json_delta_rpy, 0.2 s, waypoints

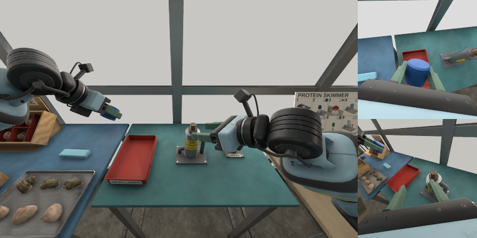R 495 -64 252, 58 64 -50, 73 -69 -4, 60. L 562 254 268, 53 -21 -82, -36 -93 0, 49. Base. Head 2 36. Camera 209 3 504, 81 2 -59, 3 -100 0

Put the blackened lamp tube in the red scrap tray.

{"right": {"position": {"x": 56.0, "y": -1.8, "z": -20.7}, "rotation": {"roll": -10.4, "pitch": 7.3, "yaw": -20.3}}, "left": {"position": {"x": -20.9, "y": 44.5, "z": 30.9}, "rotation": {"roll": -2.9, "pitch": -8.1, "yaw": -1.1}, "grip": 0.36}, "base": {"forward": 0.2, "left": 0.5, "turn_left": 0.0}, "head": {"pan": 0.5, "tilt": 0.0}}
